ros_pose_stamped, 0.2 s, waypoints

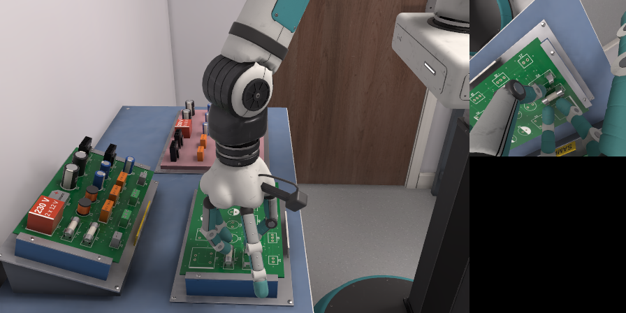R 481 338 67, 1 0 -100, 100 0 1, 22, tips 0 -17 147, 112 -36 129, 11 17 148, -11 16 148, -113 -36 129. Base. Camera 454 846 516, 5 -86 -51, -100 -5 -1
pose: {position: {x: 0.4813, y: 0.3377, z: 0.0665}, orientation: {x: 0.706, y: 0.708, z: 0.005, w: 0.002}}
gripper: {position: 0.0222}
thumb: {thumb_x: 0.0000, thumb_y: -0.0172, thumb_z: 0.1466}
index: {index_x: 0.1124, index_y: -0.0362, index_z: 0.1294}
middle: {middle_x: 0.0112, middle_y: 0.0169, middle_z: 0.1483}
ring: {ring_x: -0.0109, ring_y: 0.0165, ring_z: 0.1479}
little: {little_x: -0.1125, little_y: -0.0363, little_z: 0.1294}
base: {forward: 0.0000, left: 0.0000, turn_left: 0.000}

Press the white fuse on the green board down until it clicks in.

pose: {position: {x: 0.4865, y: 0.3383, z: 0.0649}, orientation: {x: 0.700, y: 0.713, z: 0.038, w: 0.020}}
gripper: {position: 0.0195}
thumb: {thumb_x: 0.0000, thumb_y: -0.0168, thumb_z: 0.1467}
index: {index_x: 0.1126, index_y: -0.0362, index_z: 0.1292}
middle: {middle_x: 0.0103, middle_y: 0.0147, middle_z: 0.1473}
ring: {ring_x: -0.0107, ring_y: 0.0150, ring_z: 0.1472}
little: {little_x: -0.1118, little_y: -0.0362, little_z: 0.1297}
base: {forward: -0.0001, left: -0.0002, turn_left: 0.000}
